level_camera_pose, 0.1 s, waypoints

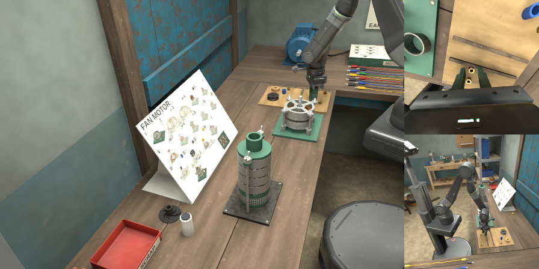R 436 695 1260, 0 100 0, 3 0 100, 28. Base. Camera 726, -5 56 83, 100 9 0
R609674565500600500503500600028 B500500500

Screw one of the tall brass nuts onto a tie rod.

B500499500
